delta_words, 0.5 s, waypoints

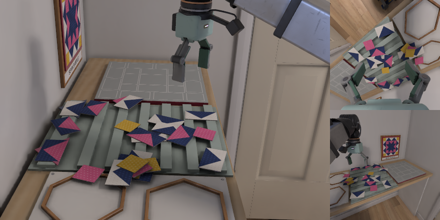R 68 304 807, 0 100 0, -56 0 -83, 96. Base. Camera 510, 2 44 90, 100 -4 0

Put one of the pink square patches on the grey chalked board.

R right 1 away 1 tipaway 0 B546530434
